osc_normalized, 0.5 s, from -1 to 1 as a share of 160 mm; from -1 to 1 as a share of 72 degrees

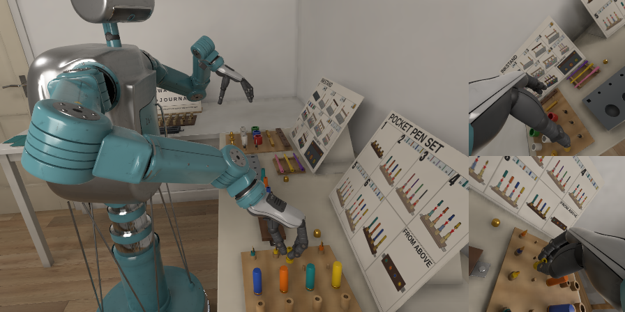R 487 -412 53, 7 -3 -100, 92 -39 8, 2, tips 15 38 125, 24 57 125, 6 53 125. L 409 238 225, 0 0 -100, -100 0 0, 96, tips 15 12 123, 21 -106 124, 4 -106 125. Base. Camera 388 -909 492, 0 92 -40, 100 -3 -7

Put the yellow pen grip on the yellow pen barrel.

[-0.033, 0.238, 0.231, 0.001, 0.001, 0.247, 1.00, 0.000, 0.000, 0.000, 0.000, 0.000, 0.000, 0.000, 0.000, 0.000, 0.000, 0.000, 0.000, 0.000, 0.000, 0.000, -1.00, 0.000, 0.000, 0.000, 0.000, 0.000, 0.000, 0.000, 0.000, 0.000, 0.000, 0.000, 0.000]
